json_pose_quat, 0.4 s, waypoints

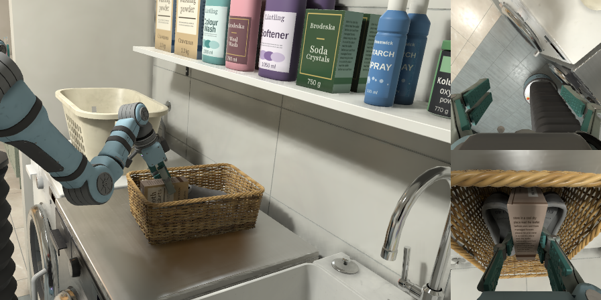R 489 -380 124, 32 -31 -89, 76 64 5, 39. L 552 212 209, 0 0 -100, 0 -100 0, 120. Camera -548 -740 580, 94 18 -30, 22 -97 8
{"right": {"position": [0.489, -0.380, 0.124], "rotation": [0.220, 0.415, 0.880, -0.074], "gripper": 0.039}, "left": {"position": [0.552, 0.212, 0.209], "rotation": [0.000, 1.000, 0.000, 0.000], "gripper": 0.120}}

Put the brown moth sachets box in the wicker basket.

{"right": {"position": [0.489, -0.382, 0.099], "rotation": [0.224, 0.422, 0.876, -0.065], "gripper": 0.035}}
